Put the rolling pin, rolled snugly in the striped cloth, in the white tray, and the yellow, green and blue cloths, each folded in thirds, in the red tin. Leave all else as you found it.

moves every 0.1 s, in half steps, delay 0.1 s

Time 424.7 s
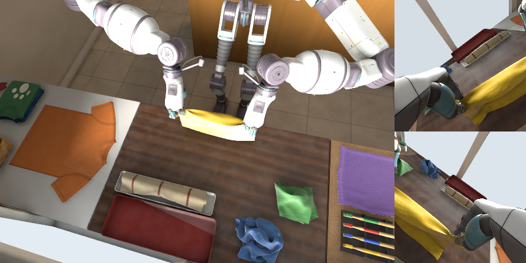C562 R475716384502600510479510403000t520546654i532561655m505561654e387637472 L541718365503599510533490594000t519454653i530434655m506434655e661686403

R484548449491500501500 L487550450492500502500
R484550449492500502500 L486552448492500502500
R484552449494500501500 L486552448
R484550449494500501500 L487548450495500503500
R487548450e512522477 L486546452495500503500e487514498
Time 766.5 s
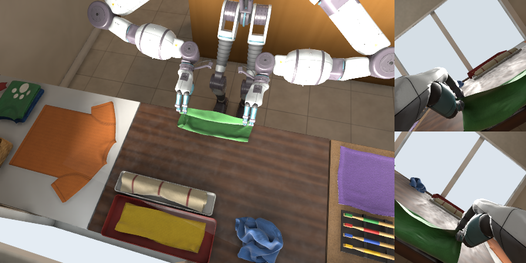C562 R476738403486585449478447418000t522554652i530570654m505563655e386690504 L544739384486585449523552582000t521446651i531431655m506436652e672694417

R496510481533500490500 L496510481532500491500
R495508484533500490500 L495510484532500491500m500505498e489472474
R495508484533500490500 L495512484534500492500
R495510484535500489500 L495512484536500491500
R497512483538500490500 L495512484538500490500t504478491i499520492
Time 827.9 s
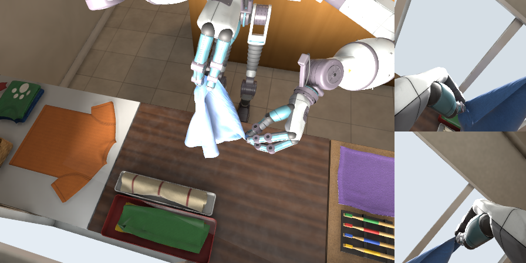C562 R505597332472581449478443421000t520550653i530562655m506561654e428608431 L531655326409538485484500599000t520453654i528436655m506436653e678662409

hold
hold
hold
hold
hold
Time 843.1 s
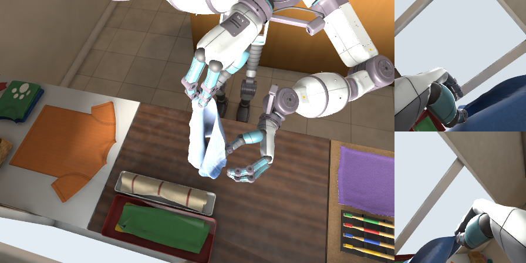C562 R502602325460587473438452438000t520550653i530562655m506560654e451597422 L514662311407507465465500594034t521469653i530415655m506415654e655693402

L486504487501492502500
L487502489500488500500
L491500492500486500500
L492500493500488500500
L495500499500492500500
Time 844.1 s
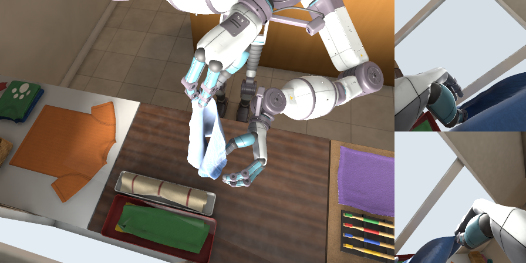C562 R502602325460587473438452438000t520550653i530562655m506560654e450597422 L511663307411507456455499590034t521469653i530415655m506415654e646697399

hold
hold
L501500502500496500500t500499500i500502500
L500500504500492500500t500495500i500505500m500504500
L498500508500488500500i500505500
L498502508500484500500t500496500i500506500m500504500
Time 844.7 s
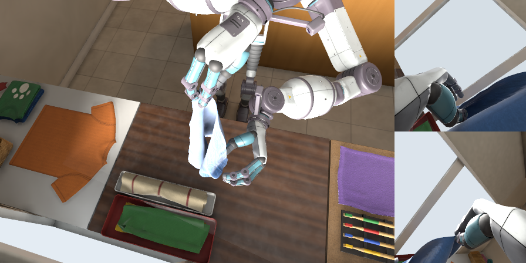C562 R502602325460587473438452438000t520550653i530562655m506560654e450597422 L511663308412507453452499588029t521467653i530418655m506417654e645698399

L496502509500484500500t500496500i500506500m500504500
L495500507500486500500i500506500m500504500
L497498506500488500500t500497500i500506500m500504500e479508496
L496498509500488500500t500496500i500506500m500504500
L496500509498488501500t500496500i500506499m500504500
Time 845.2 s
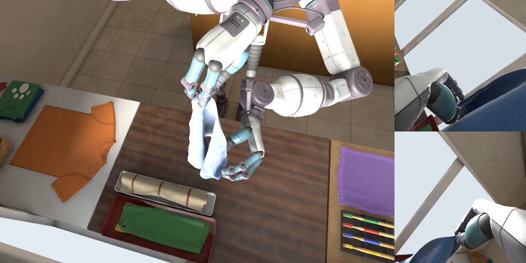C562 R502602325460587473438452438000t520550653i530562655m506560654e450597422 L511663309419508442442499582016t521462653i530427655m506423654e639702399

L495500507500490500500t500496500i500506499m500504500
L494502506500492500500t500496500i500505500m500504500
L496500505t500496500m500504500
L498502504t500496500i500504500m500504500
Lt500496500i500505499m500504500
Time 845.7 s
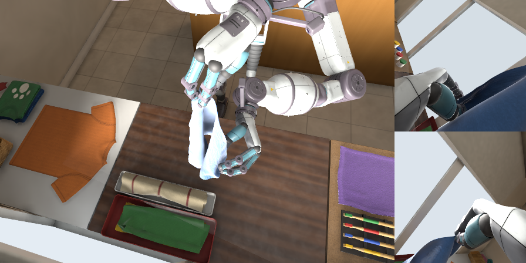C562 R502602325460587473438452438000t520550653i530562655m506560654e450597422 L510663311423507437437499578002t522455653i530435655m506430654e634704398

L498500501t500496500m500504500
Lt500495500m500505500
Lt500494499m500505500
Lt500493499i500504499m500505500
Lt500497499i500502499m499500500
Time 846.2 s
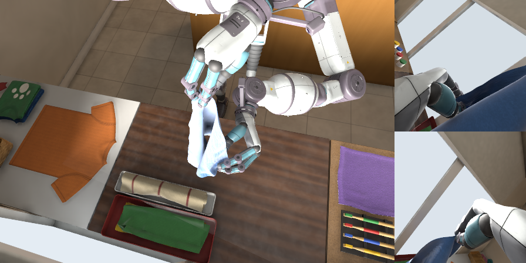C562 R502602325460587473438452438000t520550653i530562655m506560654e450597422 L509663311423507437437499578000t521453654i530435655m506437654e634704398

Lt501486496i499509497m500502499
Lt503475490i498517493m500506496
Lt504468486i498523490m501509495
Lt504470487
L502500499500498500500
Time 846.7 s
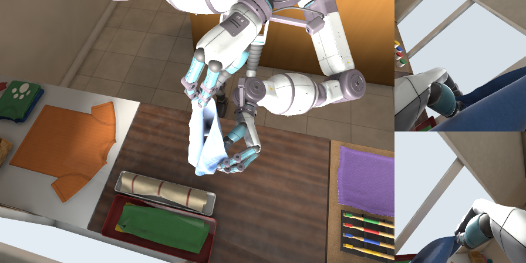C562 R502602325460587473438452438000t520550653i530562655m506560654e450597422 L509663311423507437437499578000t519449653i530437655m506438653e634704398

Li498520491
hold
hold
hold
hold
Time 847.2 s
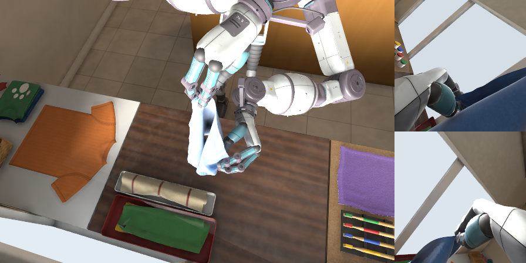C562 R502602325460587473438452438000t520550653i530562655m506560654e450597422 L510663311423507436436499577000t520449653i532439654m506438654e634704398

hold
R496504505502498499500e488496507 L508498502500504493500e519482496
R489510509502496496500e479494512 L516494504502506487500
R485512513504492495500e467492519 L528490505503508482500
R484514516504490495500e464492521 L530490508504510479500
R479516516506490494500e460486527 L535490505504512475500
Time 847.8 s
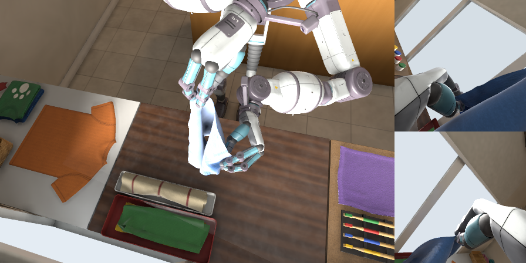C562 R500604326462589473439454435000t520550653i530562655m506560654e445596426 L513662312422515440440504580000t520449653i532439655m506437654e642697398

R478520517508490493500e460484530 L536492507504512475500
R478520517508490493500e457492529 L536490507505514472500
R479520519507488492500 L536490510506514471500
R477524520507488492500 L536490510505514469500
R475524521508488493500 L529490511505514469500
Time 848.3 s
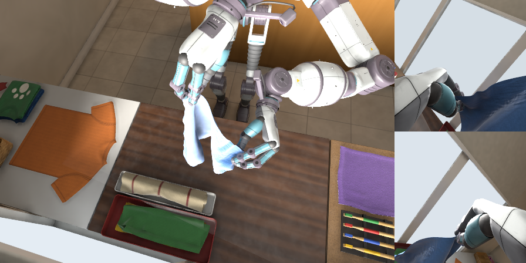C562 R495609331470592474444461427000t520550653i530562655m506560654e434596432 L522661314421536449451514586000t519448652i532438655m506437654e656684399

R475526521508490493500 L525490511506514471500e539440503
R477526520508490493500 L521492516506514471500e533444502
R478528522506488494500 L517494518505512472500e526450501
R478532526506488494500 L512498521505514472500
R476532530506488494500 L512494521505514469500
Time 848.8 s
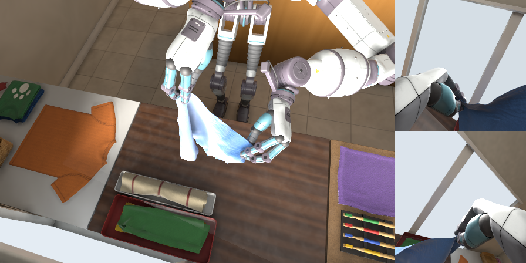C562 R490615336476594477449467421000t520550653i530562655m506560654e425601436 L527660318427555459464521591000t519447652i532438655m506437654e662673399

R474538531508490493500 L511496526507514468500
R477540532508490493500 L512494528505514469500
R477542532508488493500e453526534 L512494528505514469500
R476546535508488493500 L512496528505514469500
R477544536508490493500 L508494530505514469500
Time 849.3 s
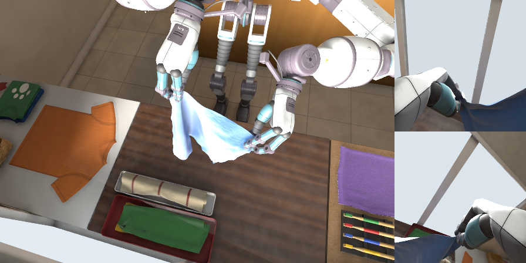C562 R484625344483596479456474414000t520550653i530562655m506560654e413608443 L531660325439573469481524595000t519447652i532438655m506436654e665664399

R477544536508490493500 L507496533505514469500e499460494
R481544534506490494500 L507496533505514469500e498460492
R482544533506490494500 L508496530506512471500e495466491
R484544532507492496500 L506498531506512474500e492474491
R484540532505492497500 L505496532505512476500e491474492
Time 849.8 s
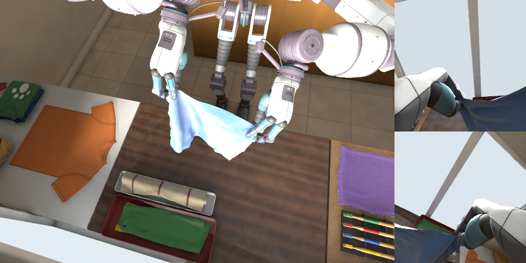C562 R479637354490598484463481409000t520550653i530562655m506560654e401617453 L534660334459589479500523597000t519447652i532438655m506436654e664654397

R488542535505492497500 L502500536505510476500e491478492
R488542535504494495500 L500498537505510476500e487476489
R488544535504494495500 L498502540505510476500
R490548536504494495500 L498504540505510476500
R490542536504494495500e477538527 L498500540503510477500
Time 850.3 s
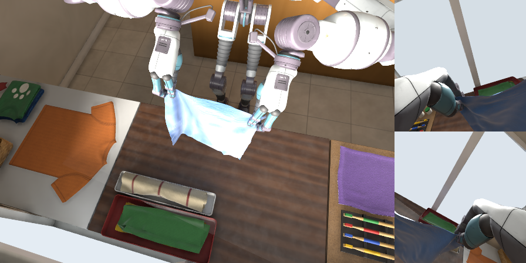C562 R476648363493599486468485407000t520550653i530562655m506560654e394624461 L535660344476596486513518597000t519446652i532438655m506436654e661648394

R492544535505494497500 L496502541504510479500
R491542533505494497500 L495506540505508481500
R493534527503494498500 L494502534503508482500
R493532525503496498500 L495504531503508485500
R496528521503496498500 L496502525502506487500e487480494
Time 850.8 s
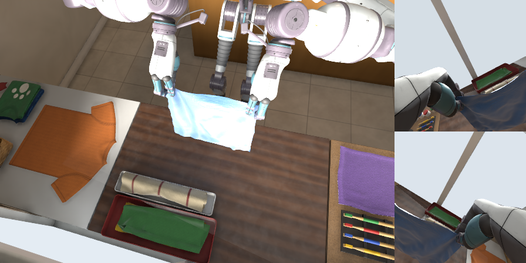C562 R474658371496599489472488405000t520550653i530562655m506560654e389631468 L535661353492599489524513596000t519446652i532438655m506436654e657645391

R496520516 L498502520503504489500e490482494
R499510510502498499500 L500498512e494488497
L500504504
hold
hold
